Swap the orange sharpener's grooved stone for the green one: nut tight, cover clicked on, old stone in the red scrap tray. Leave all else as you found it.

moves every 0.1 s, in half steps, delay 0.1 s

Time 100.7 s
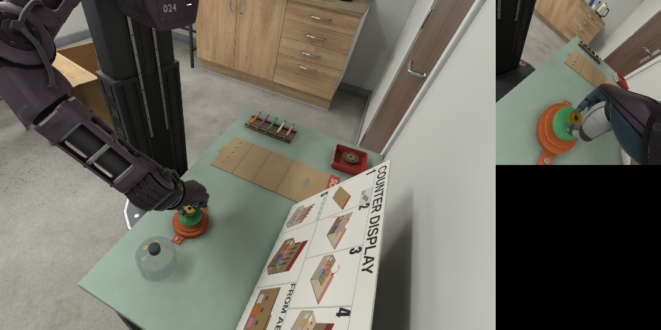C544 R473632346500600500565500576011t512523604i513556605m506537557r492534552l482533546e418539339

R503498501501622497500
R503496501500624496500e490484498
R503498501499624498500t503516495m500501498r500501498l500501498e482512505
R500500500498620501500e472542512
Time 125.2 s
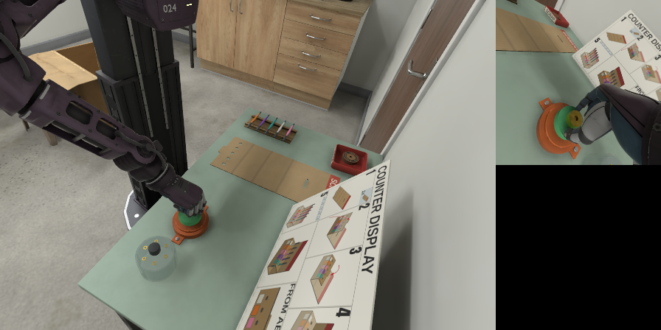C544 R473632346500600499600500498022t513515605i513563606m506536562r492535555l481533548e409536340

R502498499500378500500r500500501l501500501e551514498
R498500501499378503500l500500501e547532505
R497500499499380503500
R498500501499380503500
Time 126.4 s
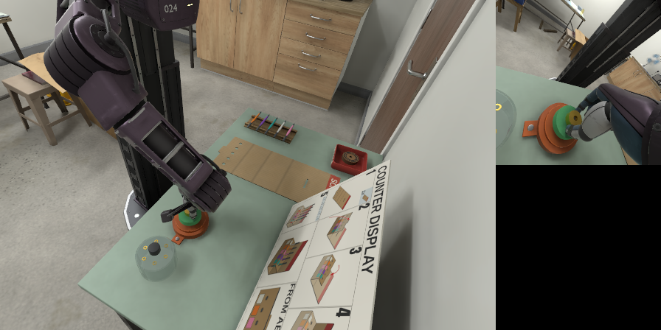C544 R473632345500600500454500589014t513520605i512557606m506536562r492534556l482533550e443542343

R500500500500588500500t502523492i504477491l501500498
R500500500500610500500
R501498502500616500500t503522493i504476491m500500497r500500498l501501498
R501498502499616498500r500500498e409482486
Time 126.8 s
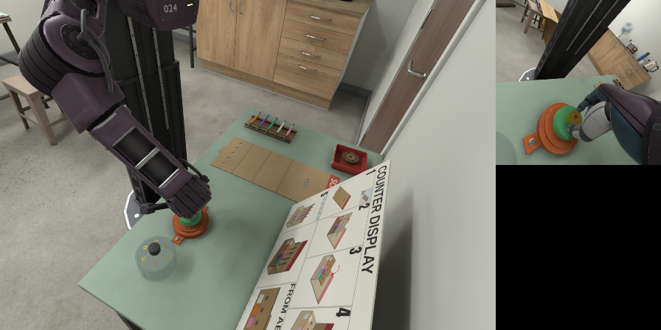C544 R473633345500600500501500600011t511523604i512555605m506536559r492534553l482533548e434542341

R501498502499616498500t504522493m500500497r500500498l500500498
R498498501500618500500t507522492m500500497r500500498l500500498
R498498501502618499500
R498498501501618497500t509522493m500500498r500500498l500500498
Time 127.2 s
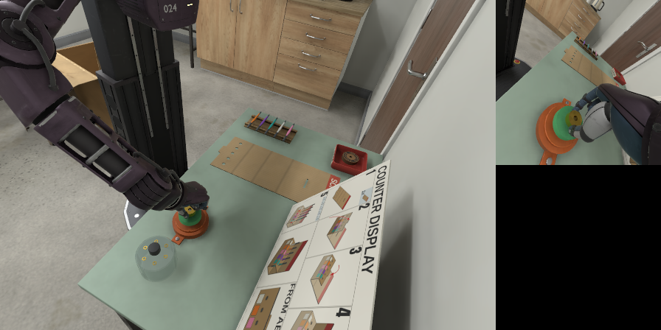C544 R473633345500600500570501571010t508523604i517554606m506537556r492534551l482534546e418539339

R499498503499616498500
R502498504499614498500t510522492m500501498r500501498l500501498e488488499
R502498504500616500500e482512505
R499498503501618502500e479538511
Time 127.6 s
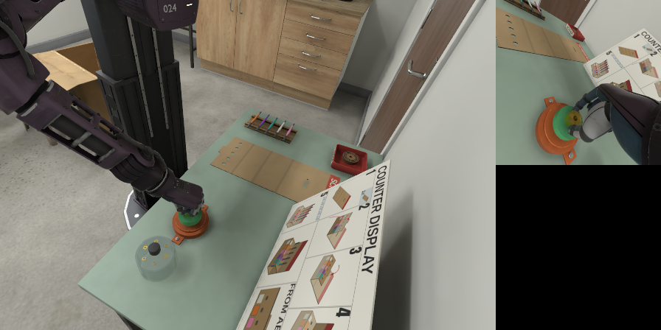C544 R473632345501600500600499502011t510522604i517553606m506537554r492534549l482534544e412535339

R497500504501616502500t510524492i499479491r500501499
R498500505500614500500
R500500504500616500500e543546509
R500500504500616500500i503480492r499501499e565540507
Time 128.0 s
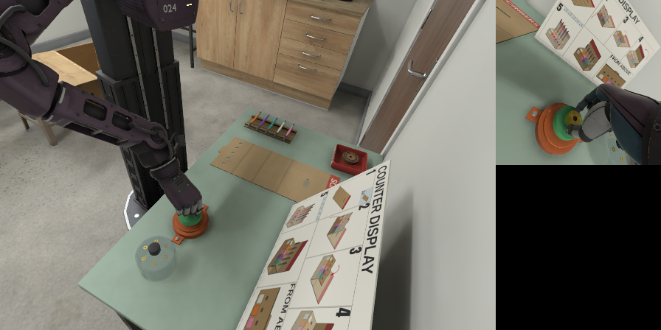C544 R473633345500600500573500432012t514521605i513554605m506538553r492535548l482535543e411542341

R501498506500608500500
R501498506498574501500
R500498504499534503500
hold
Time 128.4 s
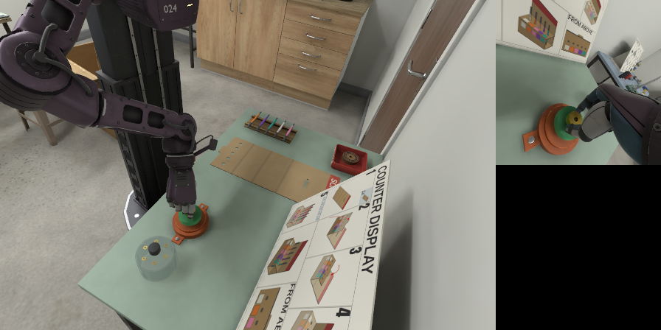C544 R473633345501600500514500401012t513522604i513554605m506538553r491536547l482535543e421550342

hold
hold
R501500506500530500500e568464492
R500500504500558500500e616442494
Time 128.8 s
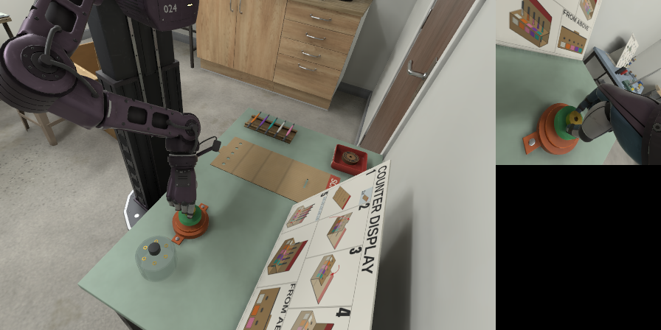C544 R473633345500600500511500401011t513522604i513555605m506538553r491536547l482535543e422550343

R500498500498566501500e613446500
R498498501498542501500
hold
R496498502
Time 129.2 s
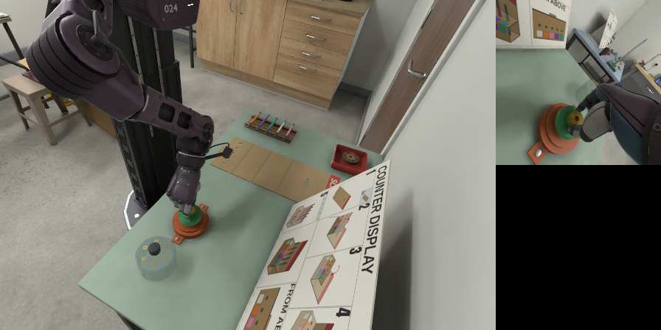C544 R473633345500600499478500403011t510523604i513556606m506538553r491536547l482535543e439542342

Rt512522492i504478492
R499498503501504502500
R499498503501534502500e531492507
R503500501500568500500i500477491e554486513
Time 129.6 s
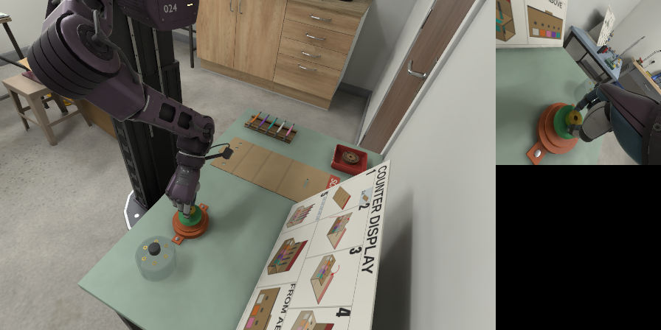C544 R473633345500600500476500403011t512523604i517555606m506538553r491536547l482535543e439542342

R505498502500564500500t510523492i499476490
R505498502500536500500
Rt514522492i494476489
Rt516523491i502478491
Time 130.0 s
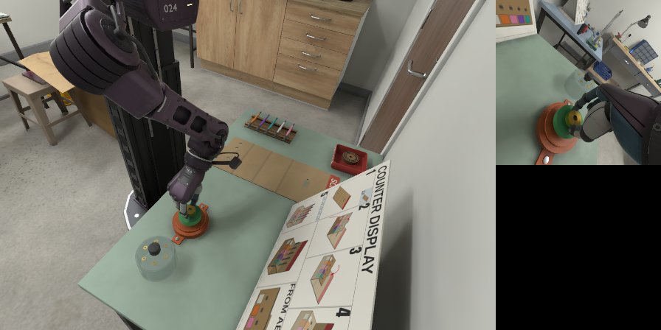C544 R473633345500600500445500417011t508523604i515555606m506538553r491536547l482535543e446540344

Ri504480493
Rt507515496i500486496
R513498495499500498500t497502500i493496499
Rt496497500i496501499
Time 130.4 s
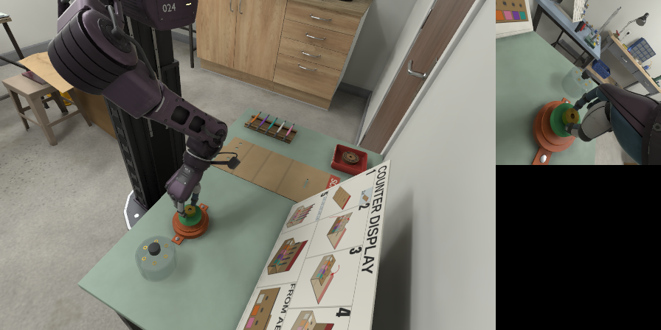C544 R472633346499600500444500417011t514523604i517555606m506537553r491536547l482535543e446541344

Rt499495500i499503499
Rt501492500i499507499m500500501r500499501l500500501
Rt503492500i500508500m500499505r500500503l501498502
Rt502495500m500500505r500499503l500498504
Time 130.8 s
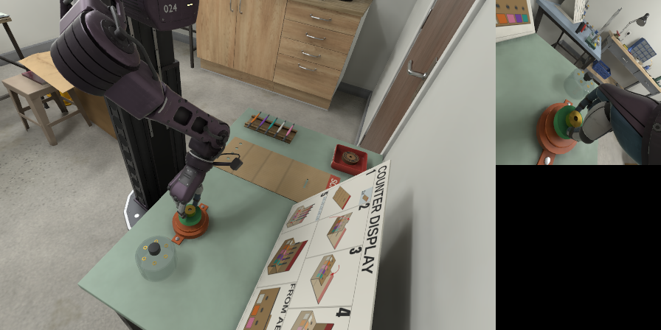C544 R473632345500600500444500417018t510518604i513559605m506538553r491536547l482535543e446540344

R499500503t502499500i500502500m500500505r501498504l500499503
R499498503500494500500m499500505r500499505l500500502
R499494503500478500500r500499504l501500501e501488497
R501486502500458500500t500501500m500500503r500500503l500500501
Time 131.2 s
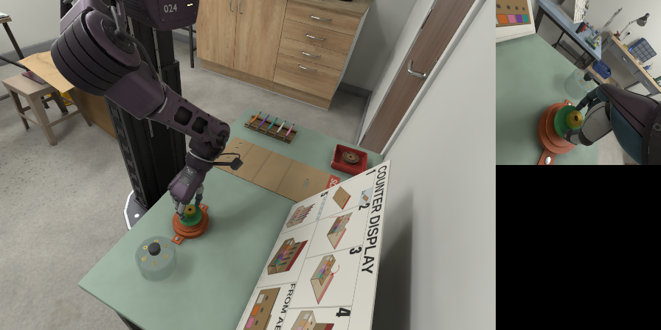C544 R473632345500600500445500417025t512514604i513565605m506537559r492534552l482533546e446540344

R501478502500434500500l500500501
R498472501500416500500m500500501r500500501l500500501e442480479
R496468500501408497500r500500501l500500501e404492476
R489466492499420489500t500497500i500503500l500500501e368496476
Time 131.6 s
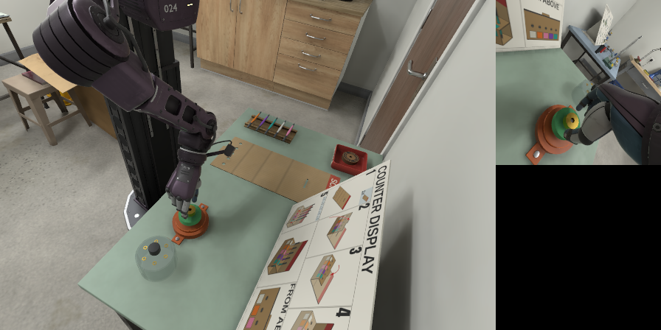C544 R473629345499600500482500402024t512514604i513564605m505537562r492534555l482533548e442536341

R475464474501456475500l500500501e350500488
R464466460504490464500l501500501e345500502
R458476454506514459500l501500501e358502513
R457484452503524458500e380506522
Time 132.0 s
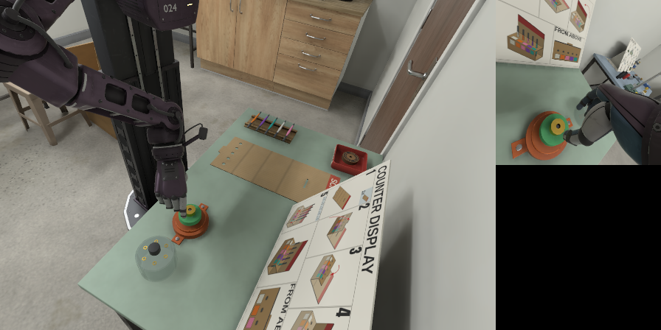C544 R469622341513599502516500401027t512512604i513567605m505537562r492534555l482533549e415535339

R457494452501528459500l500500501e403510526
R457498452501526459500
R458502454498526458500
R463502459499524462500
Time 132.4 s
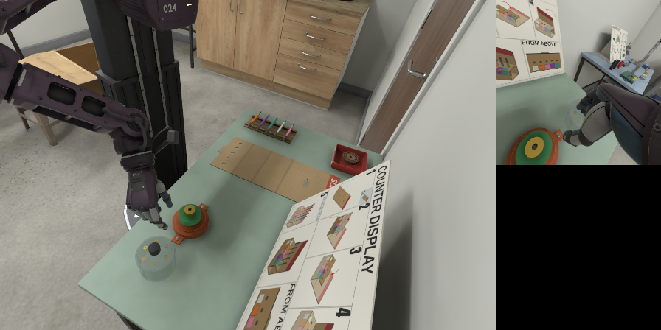C544 R462620332539592500500500400028t512511604i513567605m505537562r492534556l482533550e396537343

R472502472497518472500
R484502481499512480500e477508512
R488502486498510483500e472522519
R488504486499510485500e466528525
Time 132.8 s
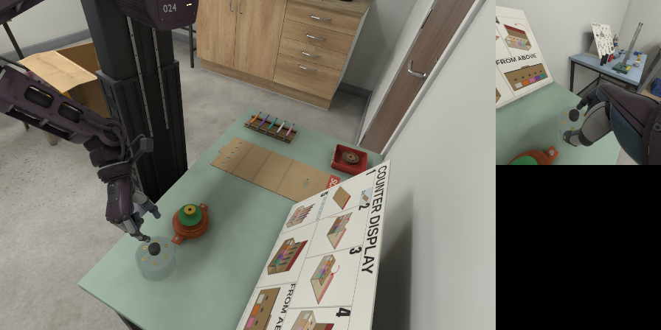C544 R457620325557582493487500401028t512511604i513567605m505537562r492534556l482533550e389537346

R485502485497510486500e461530529
R485502485497510486500e461534534
R485502485495510487500e461538538
R485502485495510487500e466538538
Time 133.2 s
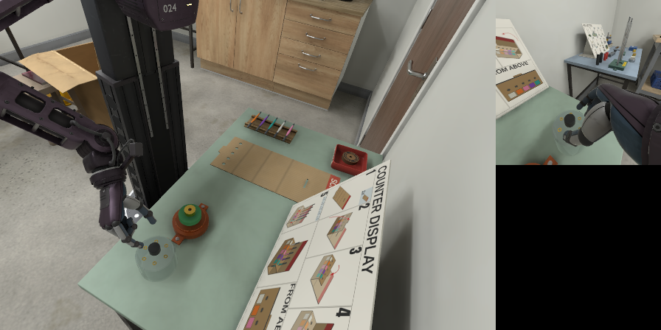C544 R454621322564576488481501402028t512511604i513567605m505537562r492534556l482533550e382543351

R489500488497508490500e475524526
hold
hold
hold
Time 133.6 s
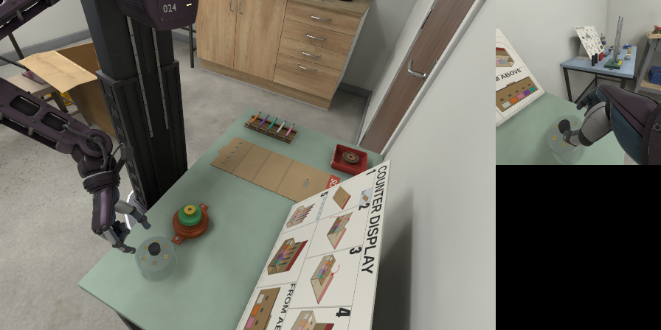C544 R452621319568571484476500403028t512511604i513567605m505537562r492534556l482533550e378548356

hold
hold
R509512500
R518524500t500505500i500495500e505542518
R524532499e507556526
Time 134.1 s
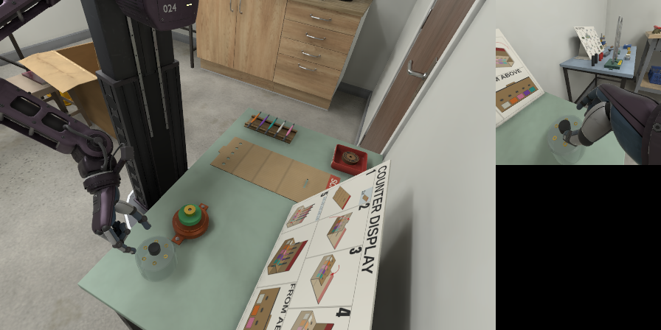C544 R452622319568571483476500403028t512511604i513567605m505537562r492534556l482533550e378549357

R523530497i500496500e509554527
R521528496t500505499i500495499e511546521
R517524498t500499500i500499500e512538519
R511514499t500499500
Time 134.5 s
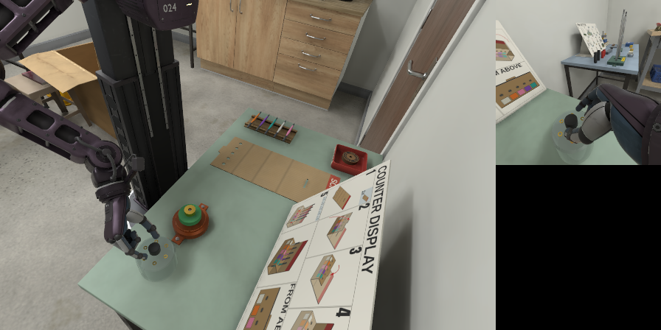C544 R457628318568571483476500403021t512516604i513562605m505537562r492534556l482533550e380559361

Rt500499500
hold
R501500502t500505500i500495500
hold
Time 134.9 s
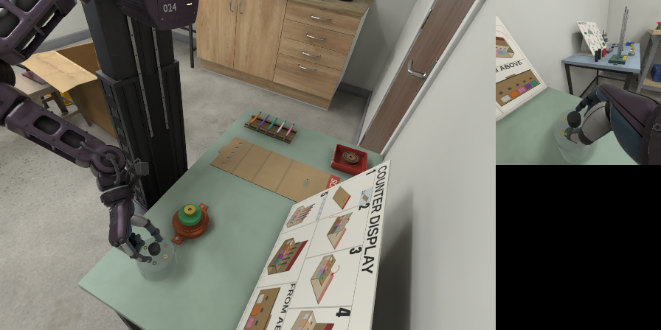C544 R458630318568571483476500403021t512516604i513562605m505537562r492534556l482533550e381562363

Ri500495500
Rt500504500i500495500
Rt500504500i500495500
Ri500495500
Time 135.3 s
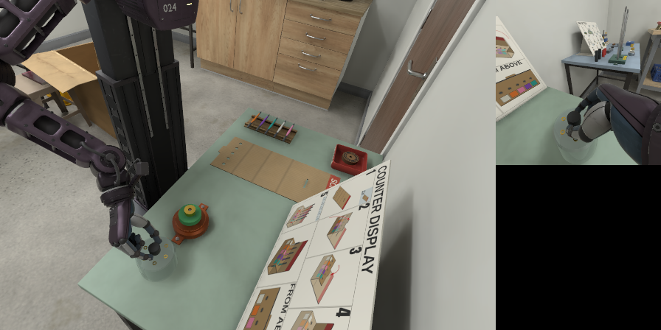C544 R458630318568571483476500403013t513521604i513556606m505537562r492534556l482533550e381562363

Rt500501500i500498500
Rt501506499i501493498m500500499r500500499l500500499
Rt501512497i502487496m500500497r500500497l500500498
Rt501515496i502485495l501500498
R501498502m500500497l501500498
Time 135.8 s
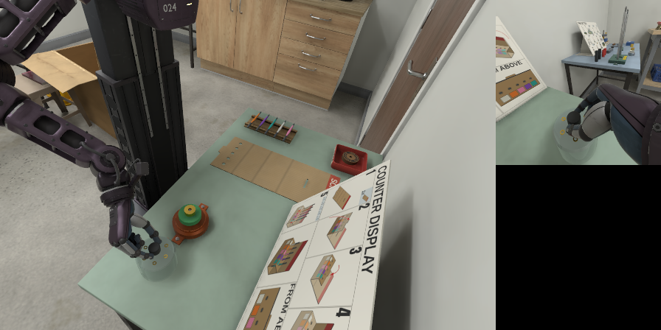C544 R458630318568571483476500403011t513522605i513554605m505537561r492534555l482533549e381562363

R501488502t501516495i502485495m500500497r500500498l501501498
R501474502r500500498e490488498
R503462505m500500497r500500498l500500498e486484498
R505456509e485486501
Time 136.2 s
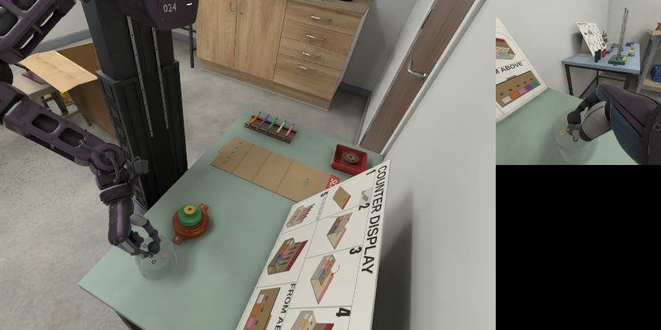C544 R458628318568571483476500403010t512523604i513554605m505537557r492534552l483534547e380561362

R506462511t502515496m500500498r500500498l500500498e487486500
R506470508m500500498r500500498e492492502
R505484504
hold
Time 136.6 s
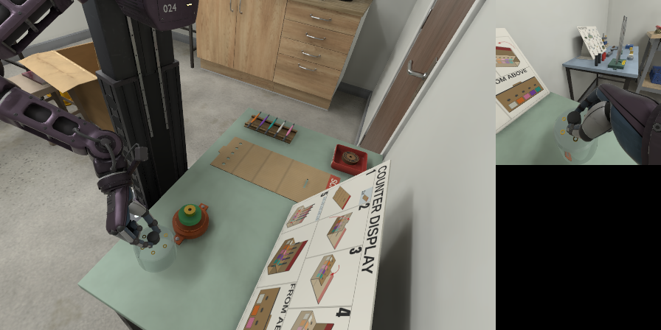C544 R459620319568571483476500403010t512523604i513554605m505537555r492534550l482534545e377558363

R501498502m500501498r500501498l500501499
hold
hold
R507488514500494500500e495498503
